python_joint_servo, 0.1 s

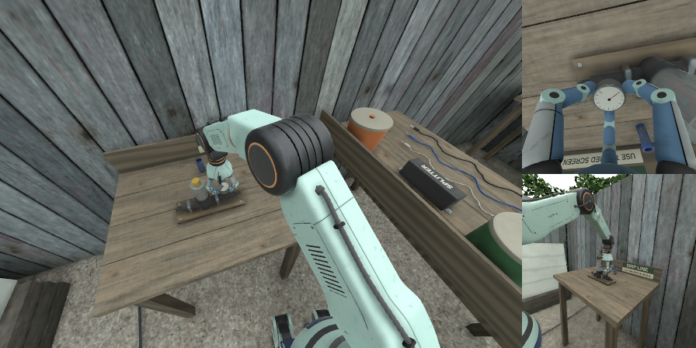R joints -30 44 73 -4 57 -32, 517 305 97, 0 1 -100, 44 90 1, 44, tips 0 -30 147, 27 15 147, -25 15 147. Torso joints 273. Base. Camera 50 202 700, 65 -7 -76, -10 -99 0
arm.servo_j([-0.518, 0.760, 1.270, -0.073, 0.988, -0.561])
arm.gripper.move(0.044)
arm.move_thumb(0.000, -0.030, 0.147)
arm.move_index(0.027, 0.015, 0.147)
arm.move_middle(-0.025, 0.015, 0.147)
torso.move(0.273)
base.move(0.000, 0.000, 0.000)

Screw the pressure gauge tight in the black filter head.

arm.servo_j([-0.518, 0.761, 1.269, -0.072, 0.990, -0.693])
arm.gripper.move(0.052)
arm.move_thumb(0.000, -0.035, 0.147)
arm.move_index(0.031, 0.018, 0.147)
arm.move_middle(-0.030, 0.018, 0.147)
